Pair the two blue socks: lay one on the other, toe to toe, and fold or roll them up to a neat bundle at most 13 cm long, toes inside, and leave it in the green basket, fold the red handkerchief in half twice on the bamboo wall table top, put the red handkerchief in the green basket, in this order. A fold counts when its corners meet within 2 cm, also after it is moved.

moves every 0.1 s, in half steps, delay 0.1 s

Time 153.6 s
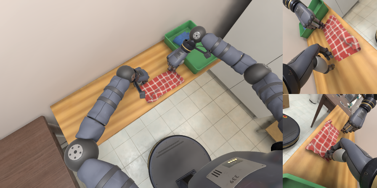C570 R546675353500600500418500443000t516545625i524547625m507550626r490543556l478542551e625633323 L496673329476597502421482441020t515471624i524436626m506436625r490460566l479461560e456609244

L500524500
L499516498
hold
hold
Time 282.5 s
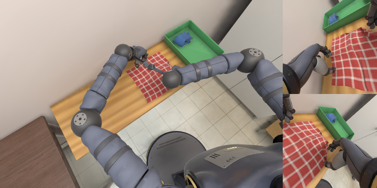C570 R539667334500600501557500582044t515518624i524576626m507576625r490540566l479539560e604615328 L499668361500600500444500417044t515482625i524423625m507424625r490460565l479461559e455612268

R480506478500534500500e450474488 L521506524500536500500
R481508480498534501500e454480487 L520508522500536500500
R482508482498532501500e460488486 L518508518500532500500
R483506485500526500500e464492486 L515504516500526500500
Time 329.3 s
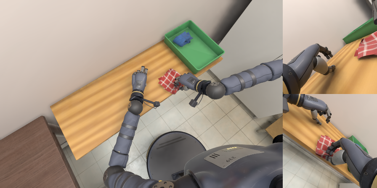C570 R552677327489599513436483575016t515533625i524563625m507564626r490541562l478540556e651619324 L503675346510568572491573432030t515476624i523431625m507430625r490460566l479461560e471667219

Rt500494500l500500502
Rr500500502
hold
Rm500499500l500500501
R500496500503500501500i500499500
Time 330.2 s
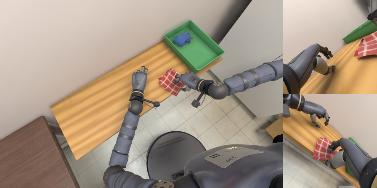C570 R552672327485598517435478572032t515523625i523570626m506570625r490540566l478540559e652618323 L503675346511568572491573432030t515476624i523431625m507430625r490460566l479461560e471667219

R506480498515490516500e533498486
R507490495516488519500
R510496492517488521500
R510496492519488520500
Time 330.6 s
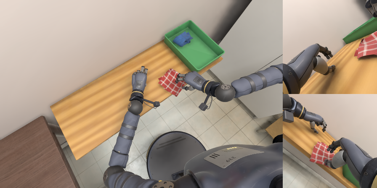C570 R553668327472593526433462564032t515523625i523570626m506570625r490540566l478540559e659618320 L503675346511568572491573432030t515476624i523431625m507430625r490460566l479461560e471667219

R509496494518490517500
R507496495512492513500
R503498497506494509500
hold
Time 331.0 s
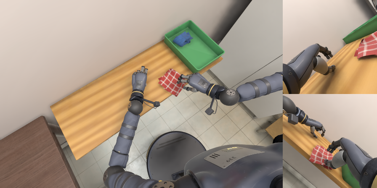C570 R554667326460585533434448554032t515523625i523570626m506570625r490540566l478540559e667622315 L503675346511568572491573432030t515476624i523431625m507430625r490460566l479461560e471667219

hold
hold
R499494509495494489500t500503499i500498499m500498499
R498488516490488480500t500508499i500496499m500496499r500500498l501500499
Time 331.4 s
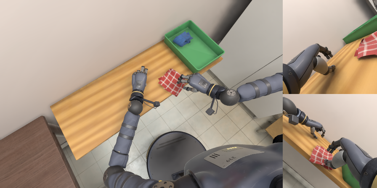C570 R554667326460586532433448553032t515523625i523570626m506570625r490540566l478540559e668623314 L503675346510568572491573432030t515476624i523431625m507430625r490460566l479461560e471667219

R498484520484484476500t500502500i500499500m500499500r500500499l501499501
R498482520482482473500t500506499i500497500m500498500r500500499l501500499
R499480520482482473500t499500500i500501500m500499500r500500501l500500501e476404527
R498480520482480473500t499498500i500500501m500500501e469402524 Le498498501
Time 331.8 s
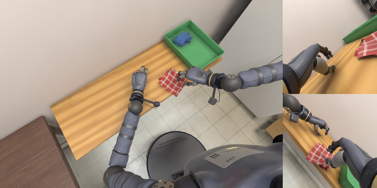C570 R554664330474595518419468549022t515530624i523566625m506567625r490540565l479539559e665609319 L503675346510568572491573432030t515476624i523431625m507430625r490460566l479461560e471667219

R495484526486478476500i500501501e466408518
R492488529488476481500m500501500e462416513
R489494532493470488500
R489498532497466493500
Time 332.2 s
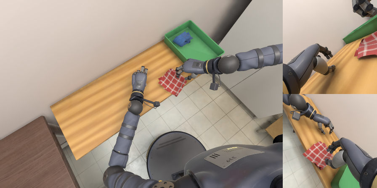C570 R553661335487599505407486535026t515527624i523567626m506568625r490540566l479539560e658589323 L503675346510568572491573432030t515476624i523431625m507430625r490460566l479461560e471667219

R489498532498470496500e461454505
R488498533501474497500e481504508
R489500531501472497500e500552511
R490500534498466496500e499574513
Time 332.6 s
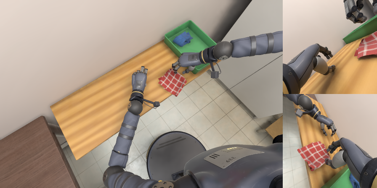C570 R550661343490599503401489514026t515527624i523567626m506568625r490540566l479539560e650580325 L503675345511568572491573432030t515476624i523431625m507430625r490460566l479461560e471667219

R489502537498464496500
R486500536498462496500
R484500535500462496500
R482504540501462497500
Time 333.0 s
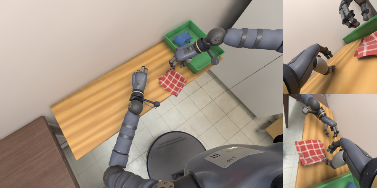C570 R548661351493600499401492487026t515527624i523567626m506568625r490540566l479539560e647595328 L503675346510568572491573432030t515476624i523431625m507430625r490460566l479461560e471667219

R476508547502462499500
R469512551500462500500
R464514554500464500500
R467514546502468499500
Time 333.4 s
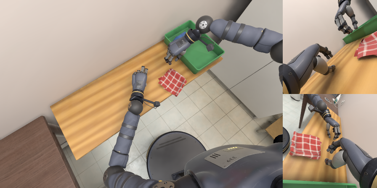C570 R542663361494600496409493459026t515527624i523567626m506568625r490540566l479539560e632603331 L504675346510568572491573432030t515476624i523431625m507430625r490460566l479461560e471667219

R478510535502476499500
R490504519502488499500
hold
hold
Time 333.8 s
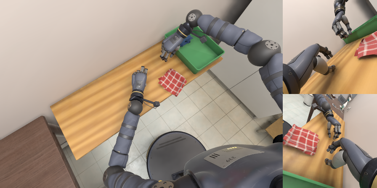C570 R538665367494600496416493446026t515527624i523567626m506568625r490540566l479539560e614607330 L503675346510568572491573432030t515476624i523431625m507430625r490460566l479461560e471667219

hold
R501500502500500500500
Rt500499500i500501499
R505502491500498500500 L511494500498504501500t500492500i500508500m500509500
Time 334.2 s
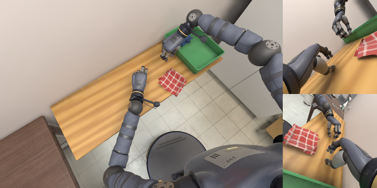C570 R538664367494600496416493446026t515527624i523567626m506568625r490540566l479539560e614607330 L503675346511568572491573432030t515476624i523431625m507430625r490460566l479461560e471667219

R514506477500492500500i500501500e529494501 L528486499496510502500t500489500i500511500m500512500
R521508468498490501500 L539480499494514502500t500489500i500510500
R522508465499488503500 L543480500494516502500t500494498i500502499m499503498l500500499
R522510465498488501500 L543484500492516501500t500499500i500502500m500502500l500499500
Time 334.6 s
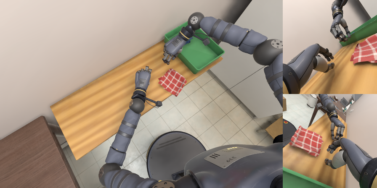C570 R541666362494600496420493441028t514526624i523569626m506568625r490540566l479539560e618607331 L510672345515571569484571431009t515465624i524442625m507442625r490460566l479461560e467664222

R522508465498488501500 L544488497494516500500t500496499i500503500m500503500
R521508468498488501500 L546494496496516502500t501486496i499508498m500508498r500500498l501499498
R520508470498490501500 L546500496496514502500t500500501i500501500m500500501r500500501l501500500
R513506478500492500500e515494500 L544504497498512501500t500498499i500502499m500501499r500499500l500501500
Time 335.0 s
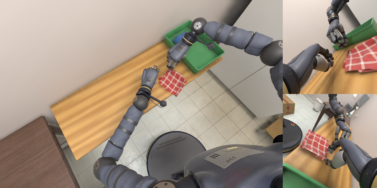C570 R546668354494600494425492434028t514526624i523569626m506568625r490540566l479539560e626608331 L520671345522574564475568431000t516457622i523446624m506447624r490460565l479460558e462659228

R507502491e505492502 L540506499498510501500t499506502i501497501m500496501r500500501l500501501
L528506499497508499500
L513502499i500497501
Lt500502501
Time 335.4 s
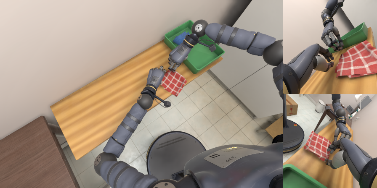C570 R547668352494600494427492432028t514526624i523569626m506568625r490540566l479539560e628607331 L528672344526575561471567431004t515462624i524443625m506443625r490460566l479461559e462659233

hold
hold
R503510501500498500500 L500504500
R510524504500494500500 L499512498
R513530506 L501518497
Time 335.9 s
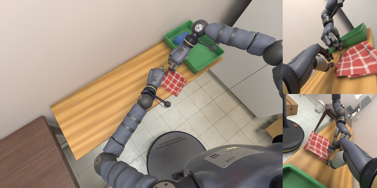C570 R547669352494600494428492432028t514526624i523569626m506568625r490540566l479539560e628608331 L528672344526575561471567431006t515464625i524443625m506443625r490460566l479461559e463659233

R508528503 L501520497
R503524501500498500500 L501520497
R500524500 L500518496
R499518498 L498514496
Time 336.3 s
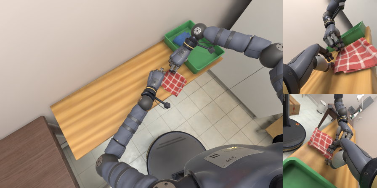C570 R549675353494600494429492430028t514526624i523569626m506568625r490540566l479539560e627611330 L528676344527575561471567431006t515464625i524443625m506443625r490460566l479461559e464660231

L500506500
hold
hold
R501500502i500499500m500499500 Lt500503500
Rt501504501i500494500m500495500
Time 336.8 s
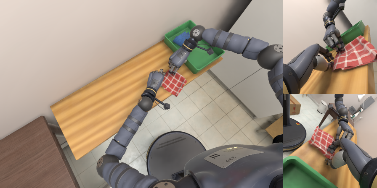C570 R549677353494600494430492430028t514526624i523568626m506568625r490540566l479539560e627613330 L528678343526575561471567431004t515462624i524443625m506443625r490460566l479461559e465661230

Lt500504501
Rt500504500i500494500m500495500
Rt500505500i500494500m500495500 Lt500505501
Rt500505500i500494500m500495500 Lt500505501
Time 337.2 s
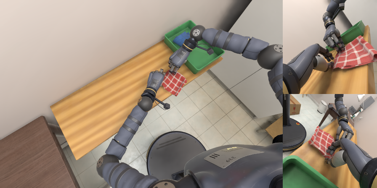C570 R549677353494600494429492430017t515530625i524562626m506562625r490540566l479539560e627613330 L528678343526575561471567431004t515462624i524443625m506443625r490460566l479461559e465661230

Rt500505500i500494500m500495500
Rt500505500i500494500m500495500 Lt500505502
Rt500505500i500493500m500495500
Rt500505500i500493499m500495500 Lt500506502
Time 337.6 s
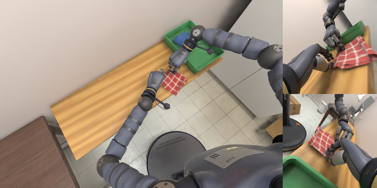C570 R549677353494600494429492430004t515536625i524554626m506556625r490540566l479539560e627613330 L528678343527574561471567432005t515462624i524443625m506443625r490460566l479461559e465661230

Rt500505500i500493498m500494500
Rt500506500m500494500
Rt500507499m500494499
Rt500507499
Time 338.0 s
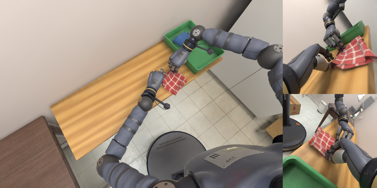C570 R549677353494600494430492430000t515540625i525549625m507550626r490540566l479539560e627613330 L528678343527574561471567432005t515463624i524443625m506443625r490460566l479461559e465661230

Rt500506498i499499500 Lt500506501
Rt501511496i498496499m499494497r500500498l500500498 Lt500507501
Rt501516493i497492497m498492495r500500497
Rt501516494r500500497l501500497
Rm499492496r500500497 Lt500507502
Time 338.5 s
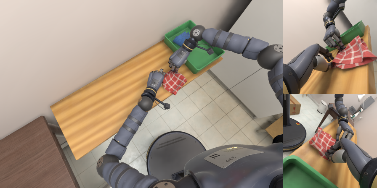C570 R549677353494600494430492430000t515544624i525549625m506548625r490540564l478539558e627613330 L528678343527574561471567432006t515463624i524443625m506443625r490460566l479461559e465661230

Rr500500497l501501498
Rr500500497l501500498
Rr500500497l500500498
R500504500l500500498 L493496499
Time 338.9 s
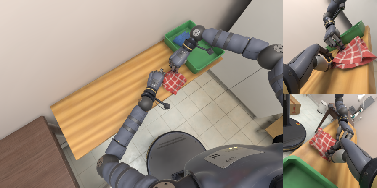C570 R549677353494600494429492430000t516544624i525549625m506547625r490540560l479540555e627613330 L528678343527574561471567432006t515463624i524443625m506443625r490460566l479461559e465661230

R500508500r500501497l500500498 L483482500
Rl500501498 L474476495502500499500
L471480486t500499499
Rr499501499l500501499 L469486478504500498500t500495499
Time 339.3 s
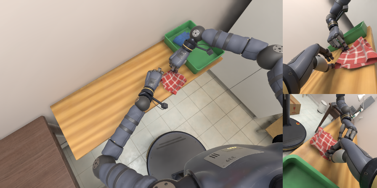C570 R549678353494600494429492430000t516544624i525549625m506546625r490541557l479540552e627613330 L524674343527574562471567432012t515470626i524443625m506443625r490460566l479461559e461658230

Rl500501499 L470490473t500495499
R500502500r500501499 L469496472504500498500
Rr500502499 L469498472506500498500
L477510470506500498500
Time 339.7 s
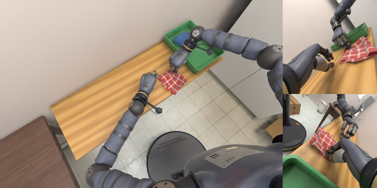C570 R549678353494600494429492430000t516545624i525549625m506546625r490542556l478542551e627613330 L517672337527572564472569434007t515465625i524443625m506443625r490460566l479461559e457655223

L486520471507500497500
L494518481507500497500
L499508492
hold
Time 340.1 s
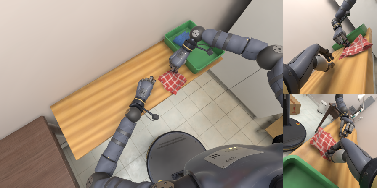C570 R549678353494600494430492430000t516545624i525549625m506546625r490543556l478542551e627613330 L514675332529568567473573437007t515464625i524443625m506443625r490460566l479461559e457657214

hold
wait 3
L524498495
L547494487
L558492483
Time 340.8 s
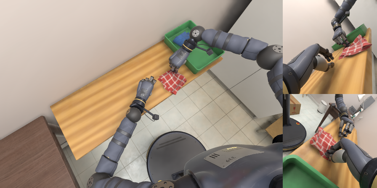C570 R549678353494600494430492430000t516545624i525549625m506546625r490543556l478542551e627613330 L516675331529568567473573437007t515464625i524443625m506443625r490460566l479461559e459658214

L558494483
L547498487
L536502492
L529504497
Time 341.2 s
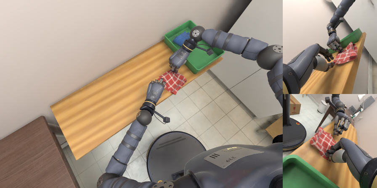C570 R549678353494600494429492430000t516545624i525549625m506546625r490543556l478542551e627613330 L528674328529568567473573437007t515464625i524443625m506443625r490460566l479461559e466665212

L523508499
L518510501
L512512502
L504512500
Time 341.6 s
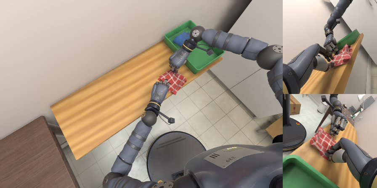C570 R549678353494600494430492430000t516545624i525549625m506546625r490543556l478542551e627613330 L533676328529568567473573437007t515464625i524443625m506443625r490460566l479461559e471668213

L502512499
L500508500
hold
hold
